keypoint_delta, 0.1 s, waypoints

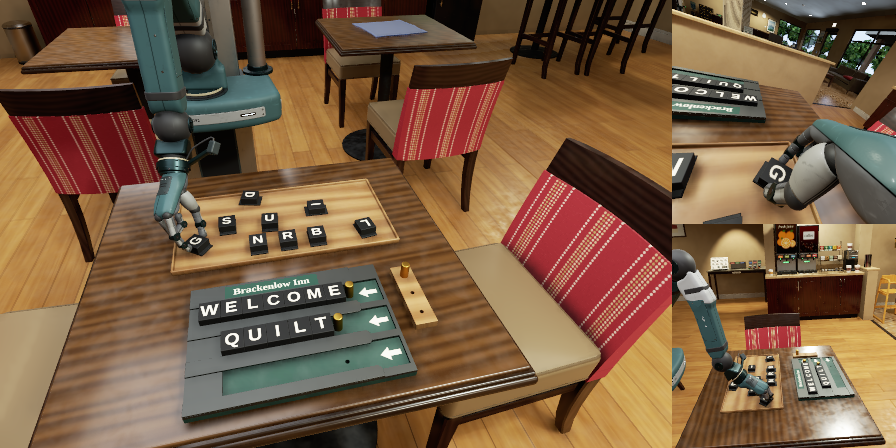R -286 543 630, 36 92 -16, -39 -1 -92, 19, tips 15 23 124, 15 69 125, 7 45 65. Camera 1328, 1 62 78, 100 -1 0

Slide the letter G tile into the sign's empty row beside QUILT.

R489510515520482455525482485t501507498i501493499m500500500
